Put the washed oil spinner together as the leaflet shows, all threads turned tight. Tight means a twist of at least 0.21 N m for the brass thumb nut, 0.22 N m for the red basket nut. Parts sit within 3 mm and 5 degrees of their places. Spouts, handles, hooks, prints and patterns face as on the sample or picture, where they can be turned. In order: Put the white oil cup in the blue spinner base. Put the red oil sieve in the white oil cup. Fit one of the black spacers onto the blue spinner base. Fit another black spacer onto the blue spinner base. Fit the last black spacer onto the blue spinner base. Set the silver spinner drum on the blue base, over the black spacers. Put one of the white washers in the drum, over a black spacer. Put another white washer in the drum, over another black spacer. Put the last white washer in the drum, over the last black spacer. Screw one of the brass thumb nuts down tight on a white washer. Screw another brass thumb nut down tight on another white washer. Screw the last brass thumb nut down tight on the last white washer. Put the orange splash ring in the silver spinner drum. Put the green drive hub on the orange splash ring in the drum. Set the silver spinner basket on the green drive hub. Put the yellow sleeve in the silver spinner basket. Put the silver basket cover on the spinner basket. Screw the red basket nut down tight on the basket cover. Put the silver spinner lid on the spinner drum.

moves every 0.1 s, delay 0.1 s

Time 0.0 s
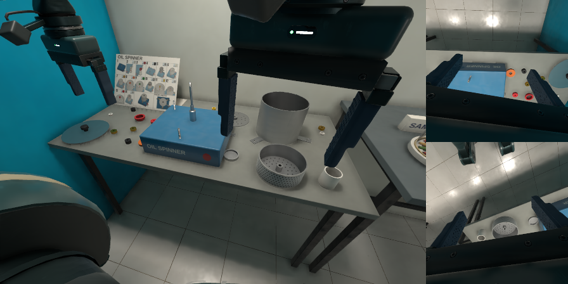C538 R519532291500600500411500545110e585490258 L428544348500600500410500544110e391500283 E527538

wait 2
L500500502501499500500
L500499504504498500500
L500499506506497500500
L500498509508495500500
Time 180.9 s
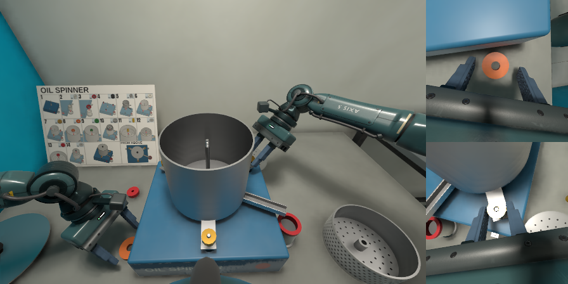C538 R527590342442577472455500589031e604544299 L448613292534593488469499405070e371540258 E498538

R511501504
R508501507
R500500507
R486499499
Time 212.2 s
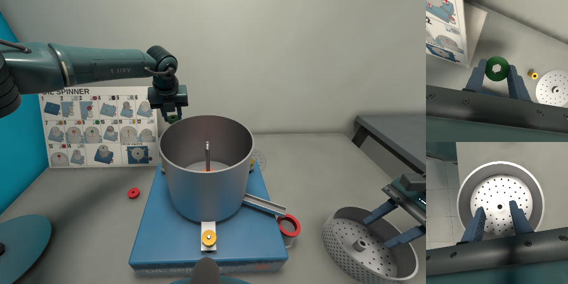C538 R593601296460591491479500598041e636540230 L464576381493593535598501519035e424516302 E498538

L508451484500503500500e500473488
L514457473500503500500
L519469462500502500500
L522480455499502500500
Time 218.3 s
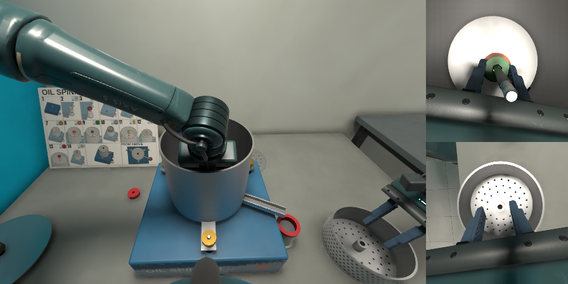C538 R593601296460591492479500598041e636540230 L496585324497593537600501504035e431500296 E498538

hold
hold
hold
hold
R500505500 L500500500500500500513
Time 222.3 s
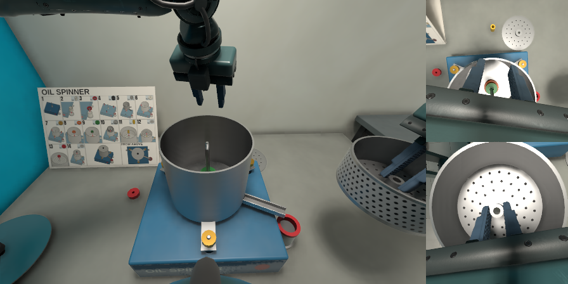C538 R578560300461592491479500598021e635539246 L498547347511591540597500474040e425497292 E498538

R451478514e486488548 L505511554504513499500
R450478515 L505513553504513498500
R450479515 L505517549504513498500
R450479515 L505525540503513498500
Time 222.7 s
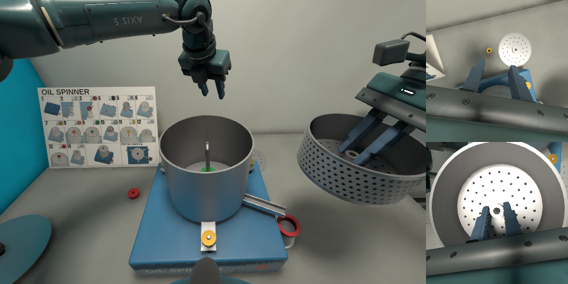C538 R558550306461592491479500598021e629534267 L500552370520589541590500456040e431508300 E498538

R451479515 L504533530503513498500
R450479515 L503539518503513498500
R450479515e464479536 L503541509503512498500
R450478514 L502541503503510498500
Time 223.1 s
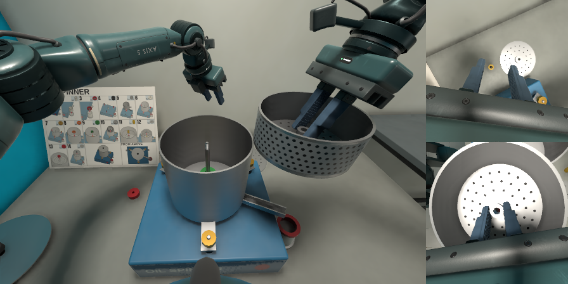C538 R536542312461592491479500598021e616528287 L502564383530587539580499440040e435520305 E498538

R451478514 L502540500502509498500
R451480515 L501540499502509498500
R451484515 L502541499502510498500
R454495513 L501541499502510498500
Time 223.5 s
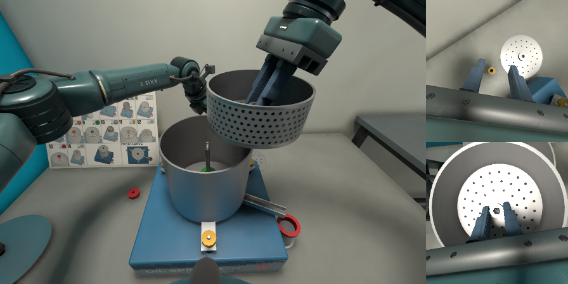C538 R513532319461592491479500598021e593517301 L503584384540584537569499428040e431534307 E498538

R459509512 L501541500502509498500
R473524509 L501540500502509498500
R485532505e497512505 L502538499501509499500
R495529502 L501529499501507499500
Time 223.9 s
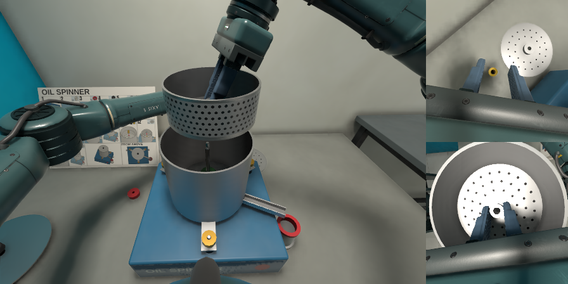C538 R499536323461592492479500598021e584518306 L503599383546582533559499420040e431543307 E498538

R499520500 L501519499501505499500
R501509500 L500509500
R501502500
hold
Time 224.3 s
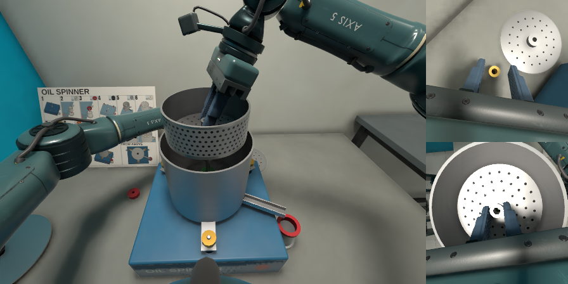C538 R497546324461592492479500598021e585521306 L503608383550581530553499415040e432550307 E498538

hold
R500504499
R501508499
R501511499
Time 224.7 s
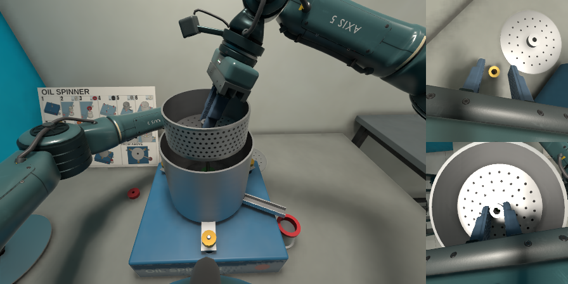C538 R497547324461592492479500598021e586523307 L504608383550581530553499415040e432550307 E498538

R500509499
R500505499
hold
hold
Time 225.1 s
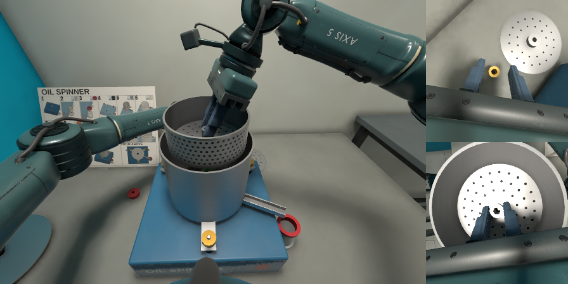C538 R497550323461592492479500598021e586524307 L504608383550581530553499415040e432550307 E498538

R500499500
hold
R500502501
R500505501
R500508501
R500510500
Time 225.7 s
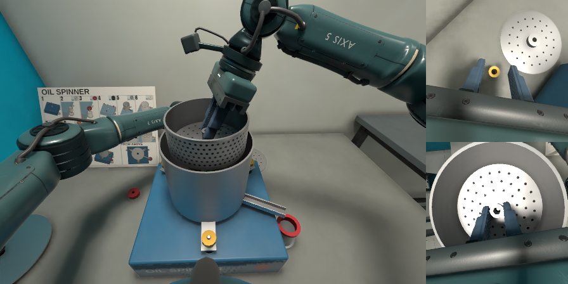C538 R497553324461592491479500598021e586525307 L504608383550581530553499415040e432550307 E498538

R500512500
R500514500
R500517500
R500521500
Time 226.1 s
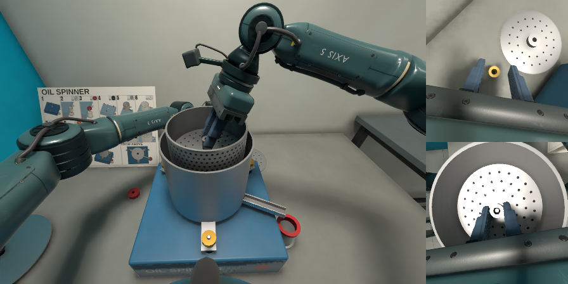C538 R497559324461592492479500598021e587528307 L504608383550581530553499415040e432550307 E498538

R501524500
R500525500
R500524500
R500522500
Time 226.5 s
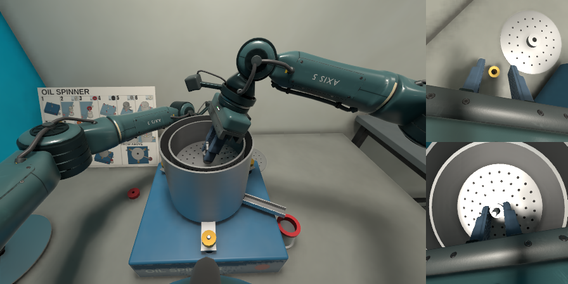C538 R497570324461592491479500598021e589534307 L504608383550581530553499415040e432550307 E498538

R501517500
R500511500
R500507500
R500504500
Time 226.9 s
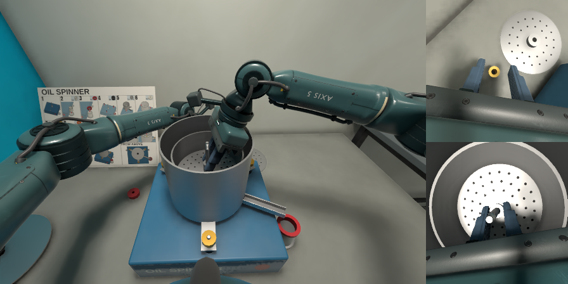C538 R497575324461592491479500598021e589537307 L504608383550581530553499415040e432550307 E498538

R500502500
hold
hold
R500499500
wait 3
R500500500500500500512 L499506500
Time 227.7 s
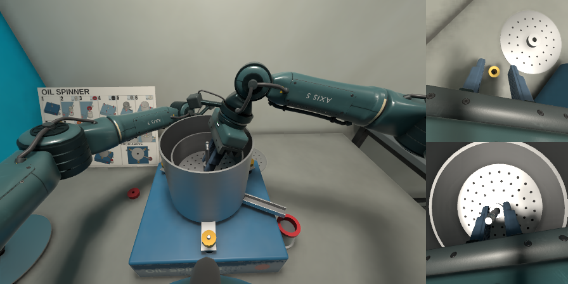C538 R497576324461592492479500598021e589537307 L504608383550581530553499415040e432550307 E498538

L499512500
L500518500
L500519500
L500517500
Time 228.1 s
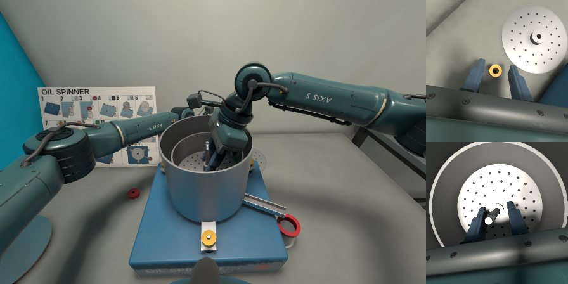C538 R497576324461592492479500598033e589537307 L503614383550581530553499415040e433554307 E498538

L500513500
L500507500
hold
hold
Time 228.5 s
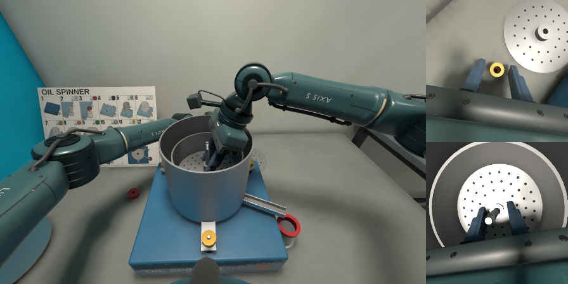C538 R497576324461592491479500598033e589537307 L503618383550581530553499415040e434556307 E498538

L500500500500500500475
hold
hold
L500500500
hold
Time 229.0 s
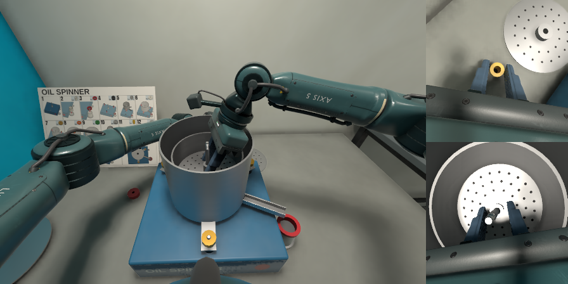C538 R497576324461592491479500598033e589537307 L503618383550581531553499415022e434556307 E498538

hold
L500500500500500500493
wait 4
R500494500 L500494500
R500486500 L500486500
R500472500 L500472500
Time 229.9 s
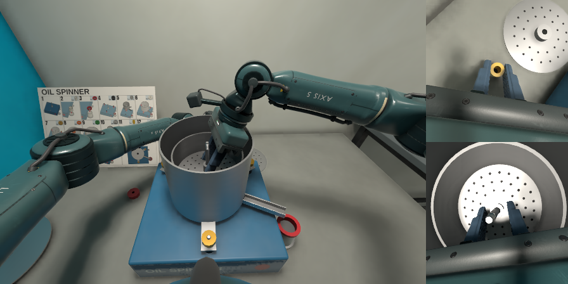C538 R497573324461592491479500598033e589536307 L503615383550581530553499415021e433554307 E498538

R500460500 L500461500
R500450500 L500452500
R501446500500501500516 L500448500
R502446503500503500500 L500447500
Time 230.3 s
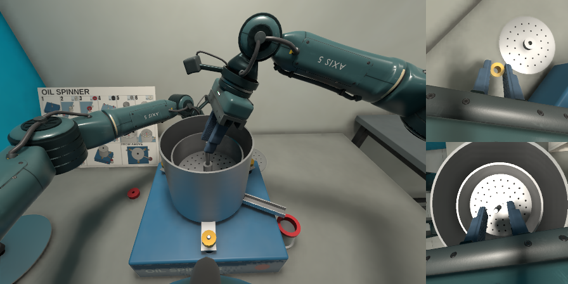C538 R497557324461592492479500598034e587530307 L503600383550581531553500415021e431547307 E498538

R506451509500506500500 L500446499
R516474523500507499500 L500446500
R525498538500507499500 L500446500
R530513545500507499500 L501447500
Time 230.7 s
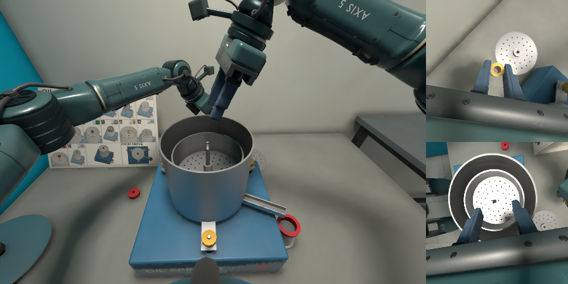C538 R503542333461592495488500599049e586521306 L503574383550581531553500415021e430533307 E498538

R531517546500506499500e510507497 L500447500
R531517545501506499500e506506499 L500446498
R531516545501506499500 L499448494
R530517545500506499500 L497455482
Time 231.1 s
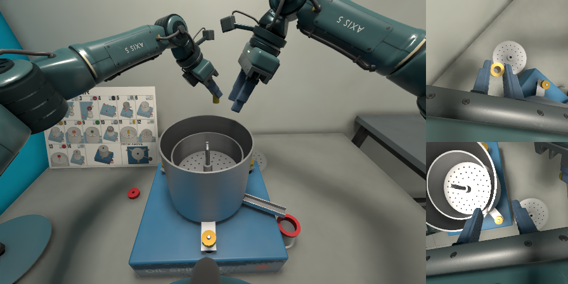C538 R514547350462592499496500600049e589524306 L503554383550581531553500415021e432525306 E498538

R529518544500507499500 L494465470
R528519542501507499500 L491480458e462482486
R526522539501506499500 L490494450
R522530533500506499500 L490504447
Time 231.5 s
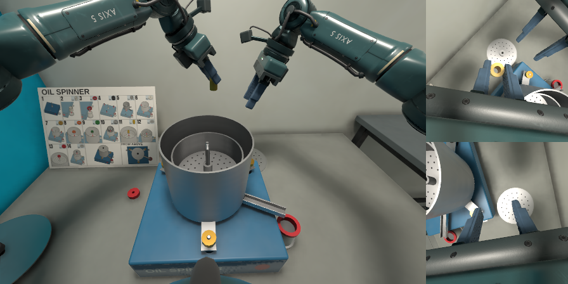C538 R527555368462593502505500600049e587527307 L500541369549581531553500415021e424516302 E498538

R516536526500507499500 L490507448499500500500
R511540517500506499500 L490508447
R506541510501506499500 L490508446
R503542505501505499500 L490507447
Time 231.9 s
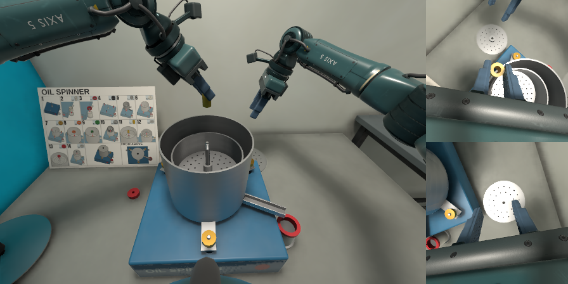C538 R533570378464593505514500599049e584533309 L496544346549581531554500416021e407513294 E498538

R501542502500505499500 L491507448e475496480
R500541500500505499500 L492507452e478496481
R500541500500505499500 L492508457e481498483
R500542500500505500500 L495510471
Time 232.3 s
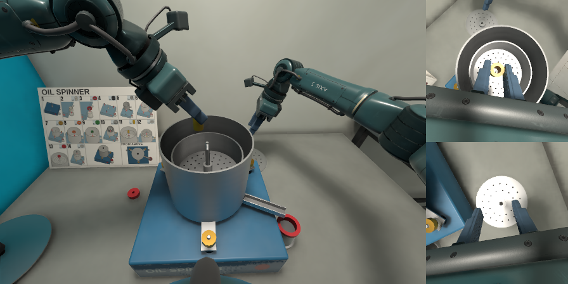C538 R533588379466594508521500598049e586541309 L493547325549581532554500416021e396512285 E498538

R500542501500504500500 L498511486
R501542501500504499500 L500508495
R500538500500504499500
R500529500500504500500
